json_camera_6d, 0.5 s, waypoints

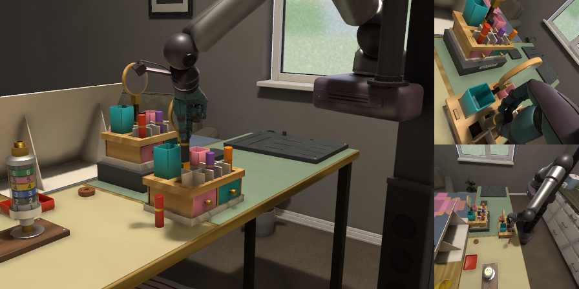R -80 -26 1170, 1 97 24, 8 -24 97, 15, tips 15 29 124, 24 58 126, 7 60 126, -10 43 56, -22 42 51. Base. Camera 452, 1 -97 -24
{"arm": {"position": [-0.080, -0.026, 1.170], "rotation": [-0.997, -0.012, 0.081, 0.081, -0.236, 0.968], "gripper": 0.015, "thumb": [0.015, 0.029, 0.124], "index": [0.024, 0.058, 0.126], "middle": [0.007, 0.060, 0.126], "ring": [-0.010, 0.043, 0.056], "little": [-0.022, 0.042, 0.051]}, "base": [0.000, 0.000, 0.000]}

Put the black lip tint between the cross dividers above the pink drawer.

{"arm": {"position": [-0.065, -0.013, 1.191], "rotation": [-0.990, -0.023, 0.142, 0.143, -0.238, 0.961], "gripper": 0.000, "thumb": [0.016, 0.042, 0.120], "index": [0.023, 0.052, 0.123], "middle": [0.006, 0.053, 0.122], "ring": [-0.011, 0.042, 0.056], "little": [-0.021, 0.041, 0.052]}, "base": [0.000, 0.000, 0.000]}
